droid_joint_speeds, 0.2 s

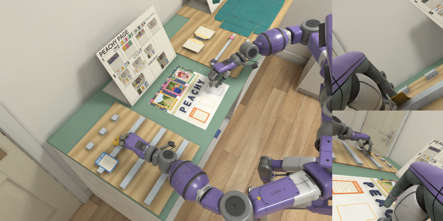R joints 110 72 -92 113 106 -19 -15, 526 -162 64, 17 42 -89, 70 58 41, 10, tips 15 29 124, 16 64 125, 6 43 75, -10 40 66. L joints 98 45 -83 69 -28 -20 111, 775 272 42, 70 -6 -71, -71 6 -71, 0, tips 15 -39 125, 24 -54 126, 6 -53 126, -10 -40 66. Torso joints 363. Base. Camera 427 630 947, 23 -52 -82, -91 -41 0

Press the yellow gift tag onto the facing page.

[0.01, 0.00, 0.00, 0.00, 0.00, 0.00, 0.01, 0.90, 0.000, 0.000, 0.000, 0.000, 0.000, 0.000, 0.000, 0.000, 0.000, 0.000, 0.000, 0.000, 0.41, 0.08, -0.38, 0.13, 0.43, -0.06, -0.13, 1.00, 0.005, -0.002, -0.007, -0.003, -0.009, -0.002, 0.001, 0.000, -0.006, 0.000, 0.000, -0.010, -0.002, 0.000, 0.000, 0.00]
